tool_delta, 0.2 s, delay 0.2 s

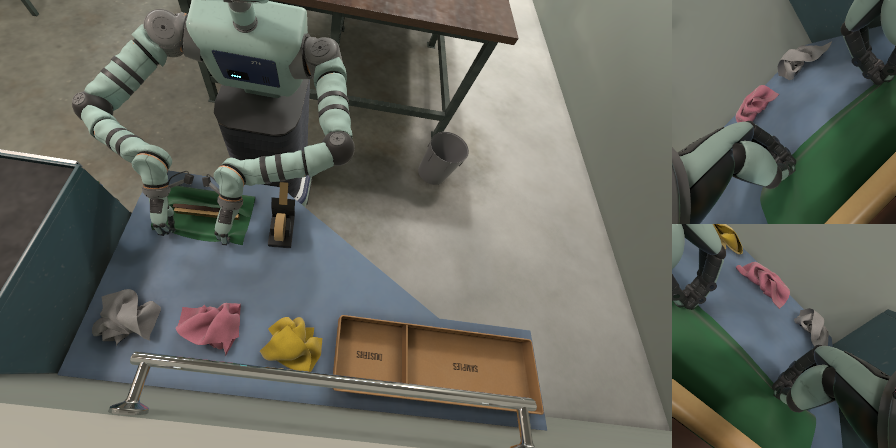R -387 859 378, 6 100 -4, -12 -3 -99, 0, tips 11 40 102, 16 45 104, 3 46 104. L -232 860 360, -8 100 -3, 12 4 99, 0, tips 13 -40 102, 17 -45 104, 4 -47 104. Base. Camera 875, 10 90 43, 99 -11 0

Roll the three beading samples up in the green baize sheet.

R510525502496501500500t503513494i501489495m501495498 L489474500503500500500t502488494i499510495m500504498
